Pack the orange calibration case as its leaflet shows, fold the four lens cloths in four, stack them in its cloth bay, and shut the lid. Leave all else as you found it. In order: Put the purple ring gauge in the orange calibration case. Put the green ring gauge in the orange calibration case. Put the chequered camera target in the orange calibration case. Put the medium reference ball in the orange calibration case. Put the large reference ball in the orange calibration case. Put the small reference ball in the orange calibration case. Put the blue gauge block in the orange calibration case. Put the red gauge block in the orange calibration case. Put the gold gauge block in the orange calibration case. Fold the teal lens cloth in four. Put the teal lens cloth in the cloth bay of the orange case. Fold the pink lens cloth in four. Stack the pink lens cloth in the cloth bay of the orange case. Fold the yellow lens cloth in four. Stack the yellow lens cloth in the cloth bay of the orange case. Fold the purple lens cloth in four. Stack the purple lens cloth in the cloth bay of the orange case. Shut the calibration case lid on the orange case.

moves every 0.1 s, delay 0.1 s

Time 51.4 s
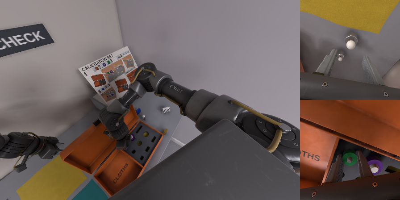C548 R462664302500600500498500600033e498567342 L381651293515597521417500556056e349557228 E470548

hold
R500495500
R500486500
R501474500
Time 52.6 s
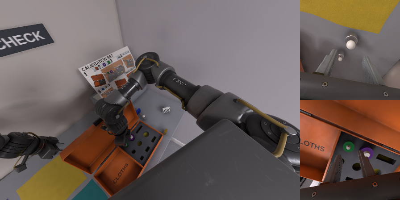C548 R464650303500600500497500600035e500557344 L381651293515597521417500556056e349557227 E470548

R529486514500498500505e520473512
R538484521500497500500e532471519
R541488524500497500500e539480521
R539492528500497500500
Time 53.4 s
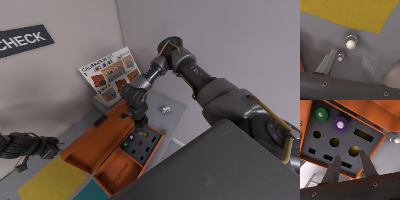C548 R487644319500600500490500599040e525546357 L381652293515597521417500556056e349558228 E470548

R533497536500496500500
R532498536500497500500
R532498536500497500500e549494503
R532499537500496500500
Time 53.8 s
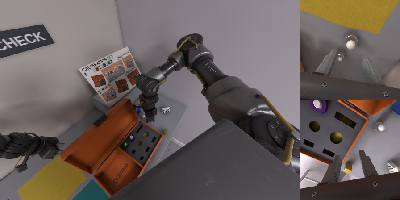C548 R501643334500600500484500599040e550545361 L381651293515597522417500556056e349558228 E470548

R531499538500496500500
R531500537501496499500
R531502537501496500500
R530506536500496500500
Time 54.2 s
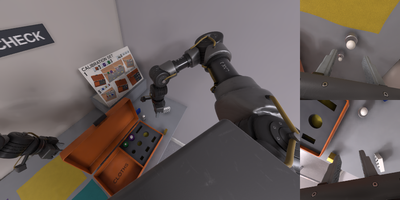C548 R512642347500600500480500598040e563543360 L381651293515597521417500556056e349557228 E470548

R530510537500497500500e530503495
R529514536500497500500
R527516535501497500500e523512495
R525518532501497500500e519519496
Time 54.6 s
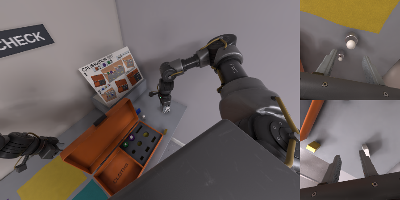C548 R524646361500600499475501597040e575545358 L381651293515597522417500556056e349558228 E470548

R522517528501497500500e514518496
R517513522
R512511515500498500500
R505503509
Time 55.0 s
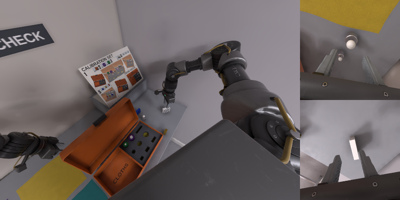C548 R532652372500600500471500596040e582550357 L381650293515597521417500556056e349557227 E470548

hold
R500500500
hold
hold
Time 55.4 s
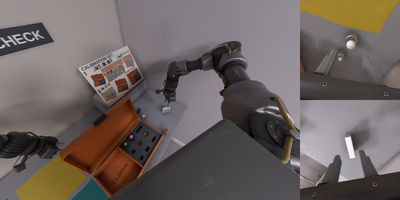C548 R534653375500600500470500595040e582551357 L381650293515597521417500556056e349557227 E470548

R501506500
R500512500
R500521500501500499500
R499526500
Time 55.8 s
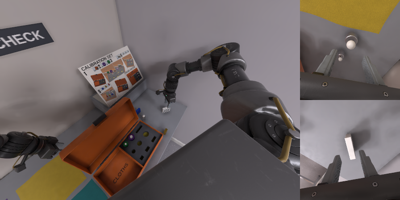C548 R534656375500600500470500595040e582552357 L381650293515597521417500556056e349557228 E470548

R500528500
R500525500
R501519500
R500513499
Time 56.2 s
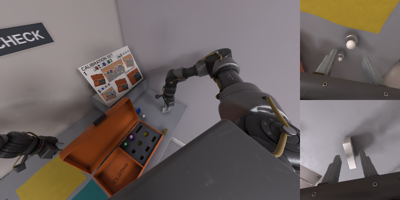C548 R534666375501600500470500595040e579558358 L381650293515597521417500556056e349557227 E470548

R500507500
hold
hold
hold
R500499500500500500460
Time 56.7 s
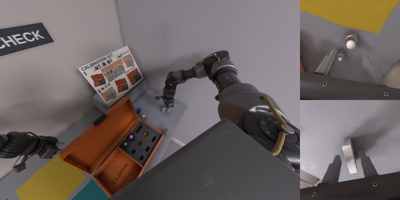C548 R534668375501600501470500595040e578560358 L381650293515597521417500556056e349557227 E470548

hold
hold
hold
hold
hold
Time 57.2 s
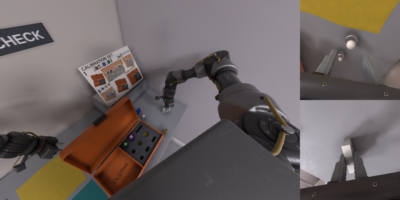C548 R534668375501600501470500595015e578560358 L381650293515597521417500556056e349557227 E470548

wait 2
R500492499e501492500
R500481499
R499468499
R497460496500499500500
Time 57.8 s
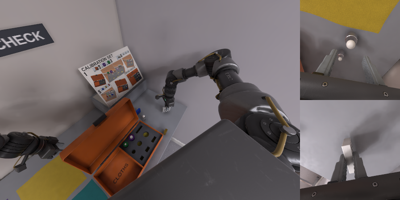C548 R534665374501600501470499595015e579558357 L381651293515597521417500556056e349557227 E470548

R493461491500495500500
R487468484499490500500
R479476477499487500500
R473481472499486500500e483487504
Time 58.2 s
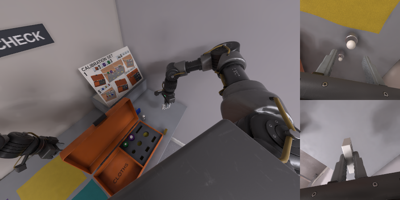C548 R530651370500600501462499593015e581551357 L381651293515597521417500556056e349557228 E470548

R470486468499486500500e476488506
R469489467499487500500
R467492467500487501500
R468497466500487501500
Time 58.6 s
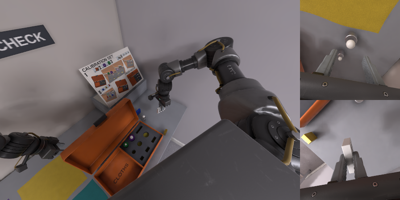C548 R519647359500600500446500584015e573548359 L381652294515597522417500556056e349558228 E470548

R467498467500487500500
R467499467499488500500e459499503
R466501467499488500500e457498502
R467502468500489500500
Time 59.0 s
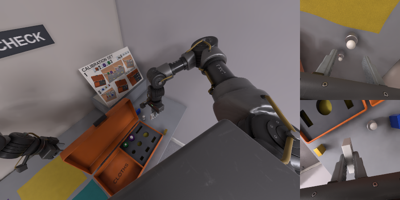C548 R506645346500600500433500574015e559547361 L381651293515597521417500556056e349557228 E470548

R467504468500489500500
R467506469500489500500
R469507471499490500500
R473508474500491500500
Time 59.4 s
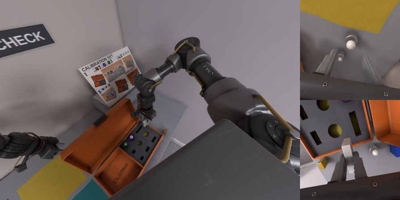C548 R493647334500600500422500563015e541548360 L381651293515597521417500556056e349557228 E470548

R479507480500493501500
R485506486500495501500
R493503493
hold
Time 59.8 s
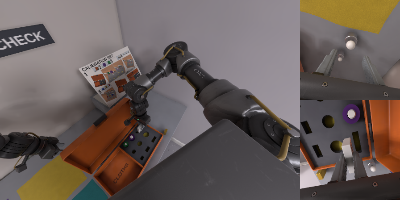C548 R485650326500600500417500556015e529552358 L381651293515597521417500556056e349557228 E470548

hold
hold
R500500500
R498500501
R496501503
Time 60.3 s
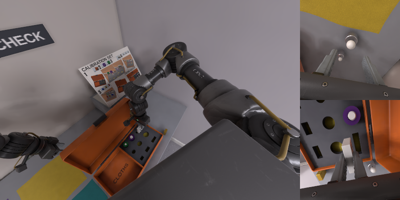C548 R485650326500600500417500556015e529552358 L381651293515597521417500556056e349557228 E470548

R492503505
R489506507501500499500
R490509507
R493512505e490507497
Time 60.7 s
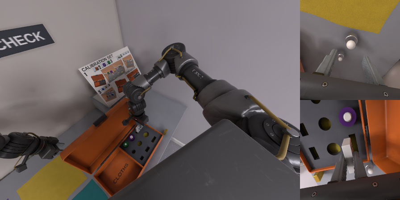C548 R482651328500600500417500556015e527553358 L381651293515597521417500556056e349557228 E470548

R497512502501500500500e494506498
R499510501
R500506500
hold
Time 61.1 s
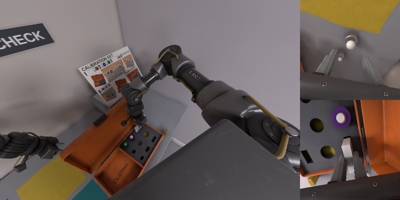C548 R481656330501600501417500556015e524555357 L381651293515597521417500556056e349557228 E470548

hold
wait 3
R501500500
R501502500500499501500
R501504499
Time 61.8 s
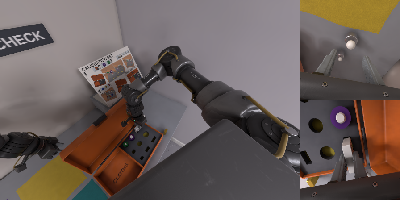C548 R481656329501600501417500556015e524555357 L381651293515597521417500556056e349557228 E470548

R500505499
R500505500
R500504500
R500504500
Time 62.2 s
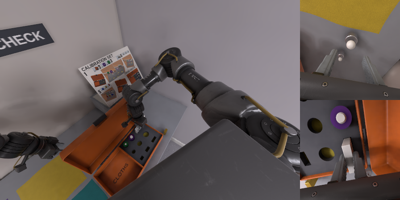C548 R481658329500600501417499555015e525557357 L381651293515597521417500556056e349557228 E470548

R500504500
R500504500
R500504500
R500504500
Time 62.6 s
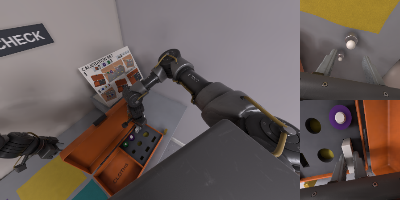C548 R481660329500600501417499555015e524558357 L381651293515597521417500556056e349557228 E470548

R500505500
R500504500
R500504499
R500504500
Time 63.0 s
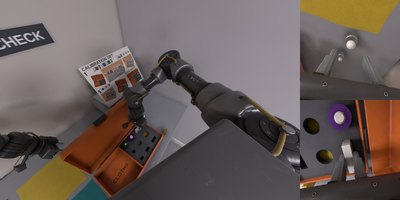C548 R481661329500600501417499555015e524560356 L381651293515597521417500556056e349557228 E470548

R500500500
hold
hold
hold
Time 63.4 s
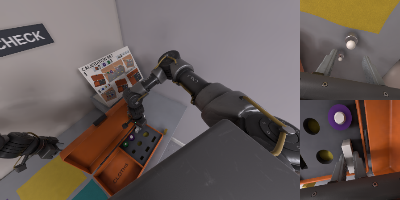C548 R481661329500600501417499555015e524560356 L381651293515597521417500556056e349557228 E470548

hold
hold
R501500500500500500512
hold
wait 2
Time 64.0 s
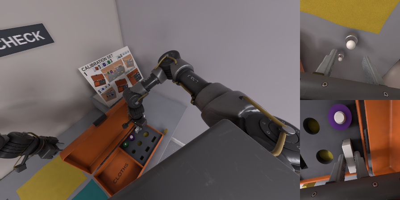C548 R481661329500600501417499555027e524560357 L381651293515597521417500556056e349557228 E470548

R500495499
R500487499
R500477500500502500500
R501471501499505501500
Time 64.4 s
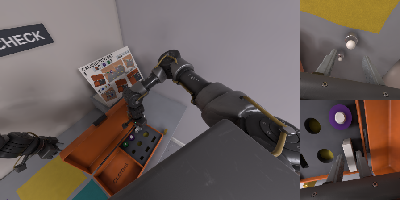C548 R481659329500600501417499555027e524558357 L381651293515597521417500556056e349557228 E470548

R502474501499506501500
R502485501
R501495500
hold
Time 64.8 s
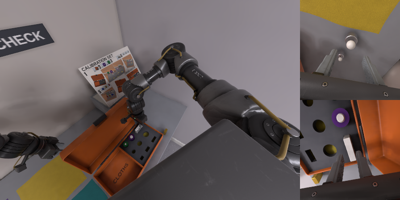C548 R481650330499600500420499560027e527552358 L381651293515597522417500556056e349557228 E470548

hold
R506497504498506501506 L500503500
R513493510496513503510 L500505500500500500497
R519492516495517504500 L500509500
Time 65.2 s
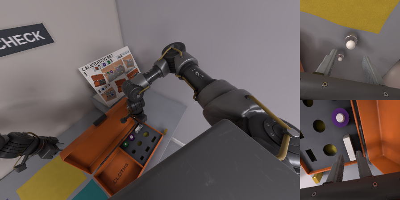C548 R482650330499600500421499562027e529552358 L382651294515597522417500556056e349557228 E470548

R521493518496518504508 L501511501
R520496519496518504500 L501513501
R516498519496518504500e538500503 L500513500500500500497
R512501521497518505500e536501502 L499513500
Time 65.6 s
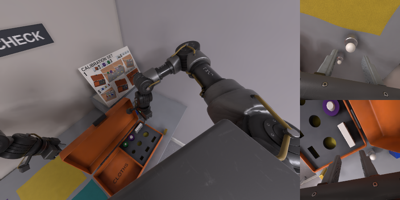C548 R489647336493600495438500579040e544552361 L381655294515597521417500556053e349560228 E470548

R507504522497517506503 L500512501
R503507524497517506500 L501512501
R500510526497517506500 L502513501
R497512526498516506500 L501513502
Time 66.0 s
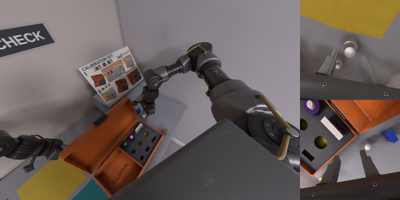C548 R492649346483598493461500592043e559555361 L382661294515597521417501556050e350564230 E470548

R495512525498514505500 L501513503
R495511520499511504500 L502512502
R496507514499508503500 L502510503
R498504507500505502500 L501507502
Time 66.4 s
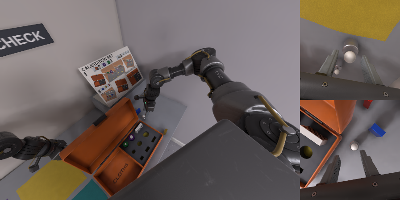C548 R491653355476597494478500597043e563559361 L382665295515597521417501556050e351567232 E470548

R500501503500502501500 L501505501
L501502501
hold
hold
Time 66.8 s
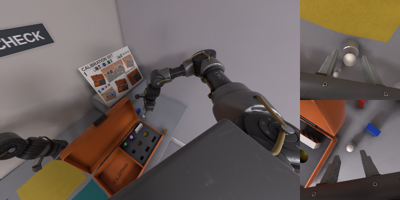C548 R490654356474597495481500598043e563560361 L382667295515597521417501556050e352568232 E470548

hold
R498505499
R497510499
R495518499
R494522499
